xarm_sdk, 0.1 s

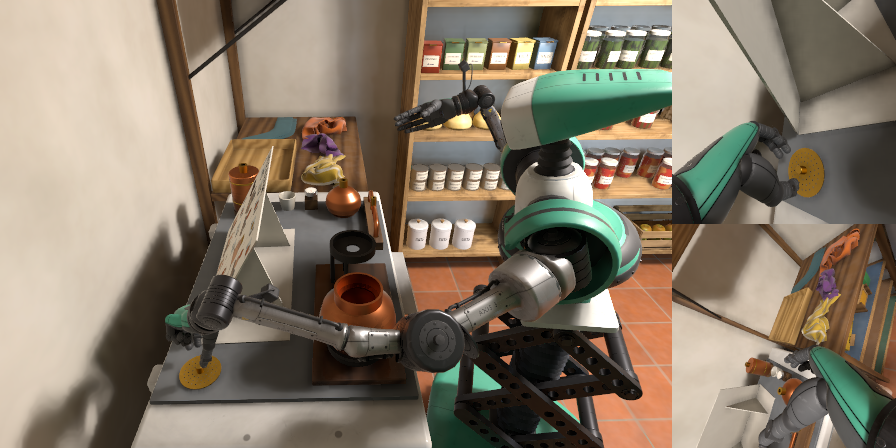R 430 -308 1136, 58 80 -11, 71 -57 -40, 96, tips 15 -12 123, 21 106 124, 4 106 125, -13 107 122, -28 104 102. L 678 484 919, 13 19 -97, -82 58 0, 38, tips 15 -20 124, 24 -73 125, 6 -73 125, -10 -40 66, -22 -40 59. Base. Camera 261 910 1564, 26 -79 -55, -95 -31 0
right.set_servo_cartesian([429.6, -307.9, 1136.5, -105.8, -65.2, -21.4])
right.set_gripper_position(850)
right.move_thumb(14.9, -12.0, 123.1)
right.move_index(21.1, 105.6, 124.2)
right.move_middle(3.9, 106.3, 125.3)
right.move_ring(-12.6, 106.7, 121.6)
right.move_little(-28.1, 104.4, 102.2)
left.set_servo_cartesian([677.7, 483.7, 919.3, -180.0, 13.2, -125.1])
left.set_gripper_position(332)
left.move_thumb(14.8, -20.5, 124.4)
left.move_index(24.0, -72.9, 125.2)
left.move_middle(6.4, -73.1, 125.1)
left.move_ring(-9.8, -40.2, 66.0)
left.move_little(-21.6, -39.6, 59.4)
base.move(0.0, 0.0, 0.0)

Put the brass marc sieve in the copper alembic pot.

right.set_servo_cartesian([429.5, -307.8, 1136.5, -105.8, -65.2, -21.5])
left.set_servo_cartesian([678.8, 486.6, 900.9, -180.0, 13.2, -125.1])
left.set_gripper_position(254)
left.move_thumb(14.8, -26.5, 124.4)
left.move_index(24.0, -67.9, 125.2)
left.move_middle(6.4, -68.1, 125.1)
left.move_ring(-9.8, -40.0, 66.2)
left.move_little(-21.4, -39.6, 59.5)
base.move(0.1, 0.1, 0.0)
